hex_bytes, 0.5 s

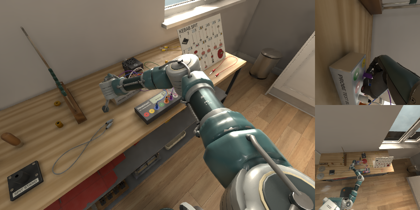R -214 539 608, 38 64 67, -87 0 50, 12, tips 18 28 107, 18 66 107, 6 43 70, -10 41 63, -21 39 58. Base. Camera 599, 0 76 65, 100 0 0

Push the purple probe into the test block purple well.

6C67E26AB7F982B808D7E7FE8107EA8007E18008008068338017F782B800800800800800800
